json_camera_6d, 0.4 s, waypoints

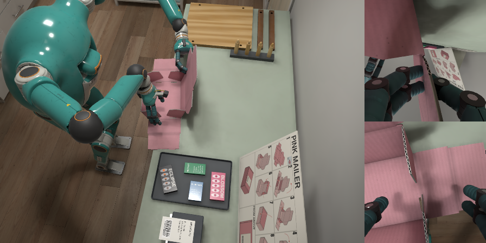R -97 -46 1203, 28 53 80, -15 85 -51, 99, tips 0 -59 146, 12 58 147, -12 57 147. L 22 -237 1293, 15 95 -28, 99 -11 12, 0, tips 0 6 145, 12 -9 146, -12 -7 145. Base. Camera 1095, -3 -51 -86
{"right": {"position": [-0.097, -0.046, 1.203], "rotation": [0.947, -0.022, -0.320, -0.152, 0.849, -0.507], "gripper": 0.099, "thumb": [0.000, -0.059, 0.146], "index": [0.012, 0.058, 0.147], "middle": [-0.012, 0.057, 0.147]}, "left": {"position": [0.022, -0.237, 1.293], "rotation": [-0.085, 0.289, 0.953, 0.986, -0.115, 0.123], "gripper": 0.000, "thumb": [0.000, 0.006, 0.145], "index": [0.012, -0.009, 0.146], "middle": [-0.012, -0.007, 0.145]}, "base": [0.000, 0.000, 0.000]}

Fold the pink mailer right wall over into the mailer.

{"right": {"position": [-0.130, -0.011, 1.169], "rotation": [0.862, 0.434, -0.260, -0.485, 0.857, -0.177], "gripper": 0.068, "thumb": [0.000, -0.045, 0.146], "index": [0.012, 0.038, 0.147], "middle": [-0.012, 0.039, 0.147]}, "left": {"position": [0.022, -0.236, 1.294], "rotation": [-0.082, 0.284, 0.955, 0.986, -0.118, 0.119], "gripper": 0.000, "thumb": [0.000, -0.020, 0.128], "index": [0.012, 0.013, 0.134], "middle": [-0.012, 0.008, 0.139]}, "base": [0.000, -0.001, -0.001]}
